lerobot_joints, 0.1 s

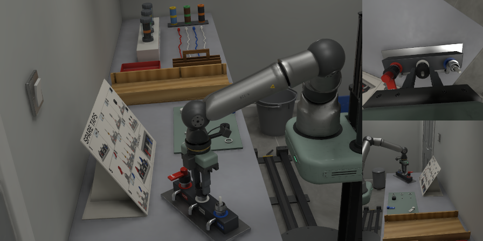R joints -81 53 -66 93 -129 -69 -28, 462 358 894, 0 0 -100, -53 85 0, 34. Torso joints 457. Base. Camera 488 1516 1710, 1 -89 -46, -100 3 -8
{"j1.pos": -81.5, "j2.pos": 53.0, "j3.pos": -66.0, "j4.pos": 93.1, "j5.pos": -128.6, "j6.pos": -69.2, "j7.pos": -28.2, "grip.pos": 31, "t1.pos": 457.2, "forward.pos": 0.0, "left.pos": 0.0, "turn_left.pos": 0.0}

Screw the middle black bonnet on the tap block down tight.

{"j1.pos": -82.8, "j2.pos": 56.0, "j3.pos": -70.0, "j4.pos": 92.9, "j5.pos": -124.8, "j6.pos": -72.0, "j7.pos": -3.5, "grip.pos": 24, "t1.pos": 457.3, "forward.pos": 0.0, "left.pos": 0.1, "turn_left.pos": 0.0}
